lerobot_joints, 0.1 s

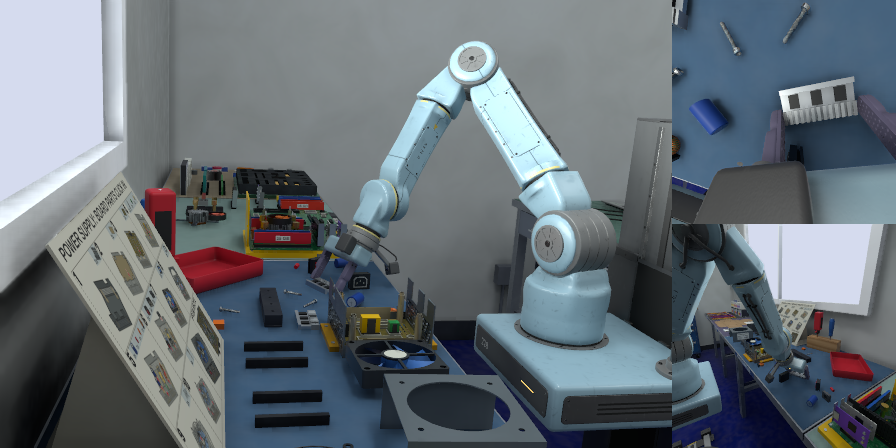R joints 72 40 47 133 24 0 -86, 452 -165 15, 48 23 -85, 44 -90 0, 72. Torso joints 458. Base. Camera 693 1067 411, -18 -96 -21, -98 17 6
{"j1.pos": 71.8, "j2.pos": 40.3, "j3.pos": 46.9, "j4.pos": 133.4, "j5.pos": 23.8, "j6.pos": 0.3, "j7.pos": -86.5, "grip.pos": 100, "t1.pos": 457.8, "forward.pos": 0.0, "left.pos": 0.0, "turn_left.pos": 0.0}

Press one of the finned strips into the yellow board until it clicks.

{"j1.pos": 71.4, "j2.pos": 40.0, "j3.pos": 46.5, "j4.pos": 133.3, "j5.pos": 23.8, "j6.pos": 0.5, "j7.pos": -86.5, "grip.pos": 45, "t1.pos": 457.7, "forward.pos": 0.0, "left.pos": 0.2, "turn_left.pos": 0.0}
